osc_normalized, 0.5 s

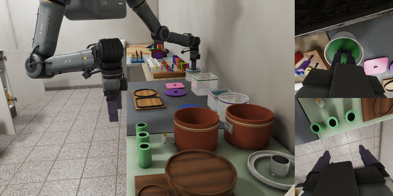R 290 -350 186, 0 0 -100, 42 -91 0, 94. L 281 768 91, 0 0 -100, 9 -100 0, 21. Base. Camera 698 -945 488, -41 85 -34, 91 42 -4

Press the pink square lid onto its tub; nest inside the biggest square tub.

[0.000, 0.000, 0.000, 0.000, 0.000, 0.000, -1.00, 0.000, 0.000, 0.019, 0.000, 0.000, 0.000, 0.24, 0.000, 0.000, 0.000]
